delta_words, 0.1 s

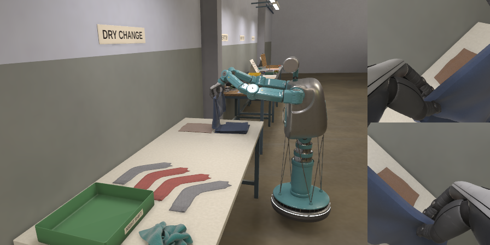R 306 440 2538, -1 100 0, -93 -1 35, 3, tips 14 32 125, 22 49 125, 1 50 126. L 242 441 2366, 0 100 0, 93 0 -36, 4, tips 14 -32 125, 21 -50 126, 3 -52 125. Base. Camera 1539, -1 26 96, 100 5 0

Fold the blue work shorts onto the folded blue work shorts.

R left 1 down 1 tipaway 0 close 3t504533486i496479489m503489494 L left 1 down 1 tipaway 0 close 4t504466486i498521490m502510495 B526501500
